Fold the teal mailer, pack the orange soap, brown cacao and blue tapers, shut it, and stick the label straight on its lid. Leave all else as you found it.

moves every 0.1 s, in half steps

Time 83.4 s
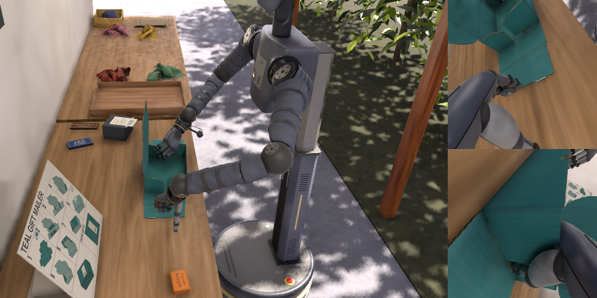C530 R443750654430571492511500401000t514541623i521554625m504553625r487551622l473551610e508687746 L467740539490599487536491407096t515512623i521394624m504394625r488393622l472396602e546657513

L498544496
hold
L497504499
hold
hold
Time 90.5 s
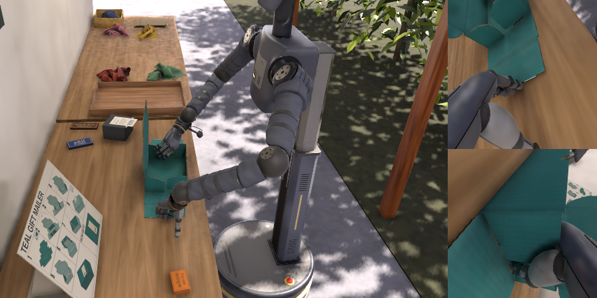C530 R442750654430571492511500401000t513541623i521554625m504553625r487551622l473550609e508687746 L467750542490598485538490408096t515512623i521396625m504396626r488393622l472396602e544661515

hold
L498510505497500499500i501496498m501494499
L500512504497500508500m501494499
L502514505496502515500i500494498
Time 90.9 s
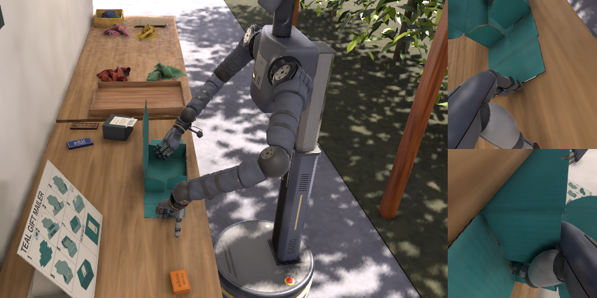C530 R442750654430571492511499401000t513541623i521554625m504553625r487551622l473550609e508687746 L467750542489598485538490408096t515512623i521397625m504393625r488393622l472396602e546661515

L502514505497502517500
L500514504497502512500i501492497
L498512505496502506500m499500500
L497510508498502501500m499503500
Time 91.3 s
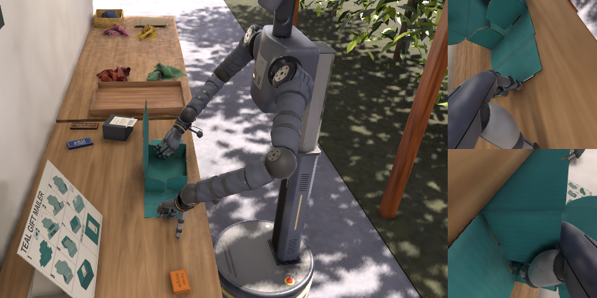C530 R442750654430571492511500401000t513541623i521554625m504553625r487551622l473550609e508687746 L468751542477596483538493408096t515512623i520396625m505390625r488393622l472396602e549661514

L496508506502502499500i502492497
L495504504504502500500m500503500
L495502504507502501500
L495500504510504502500i502491496
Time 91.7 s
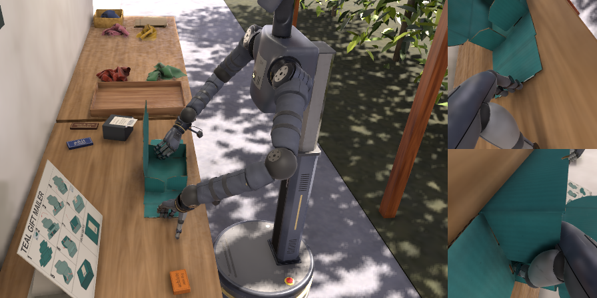C530 R442750654430571492511500401000t513541623i521554625m504553625r487551622l473550609e508687746 L467751542475596487537497407096t515512623i521396625m504393625r488393622l472396602e550662514

L496496506514506502500i502490496
L494492507519506503500
L492488510524506500500
L492488512524506500500i502489495
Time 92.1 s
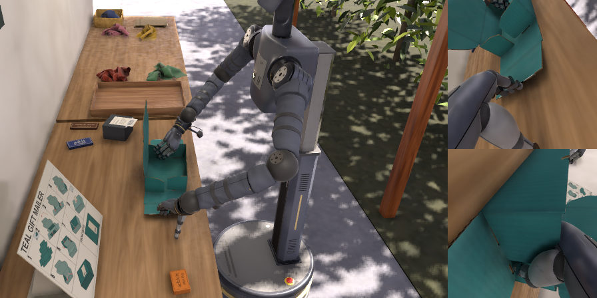C530 R442750654430571492511500401000t513541623i521554625m504553625r487551622l473550609e508687746 L467749542473596497535507406096t515512623i521397625m504393625r488393622l472396602e551664515

L493494514516504502500i502488495
L494500511i501487495e496498500
L496502511504502498500
Li502486494
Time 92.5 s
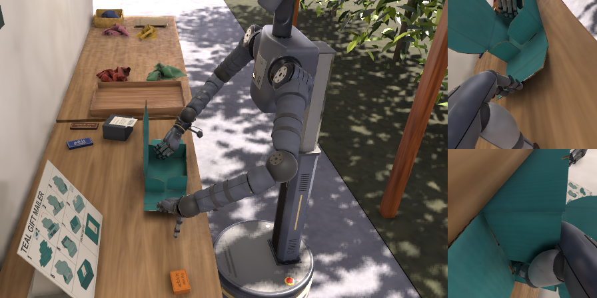C530 R442750654430571492511500401000t513541623i521554625m504553625r487551622l473550609e508687746 L467747543473596507533516407096t515512623i521396625m504393625r488393622l472396602e551665515

Li502486494
hold
hold
hold
